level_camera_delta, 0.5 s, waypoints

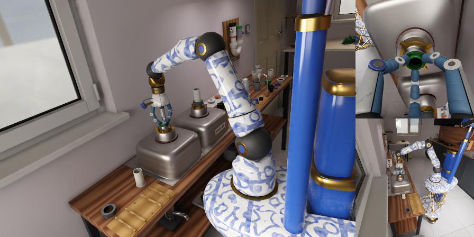R -135 478 1014, -1 100 0, -19 -1 98, 28, tips 0 -19 146, 21 12 147, -20 12 147. Base. Camera 688, -6 42 91, 99 14 0

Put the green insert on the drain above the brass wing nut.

R500503500499500499509t500491501i503503500m495502500 B500500500
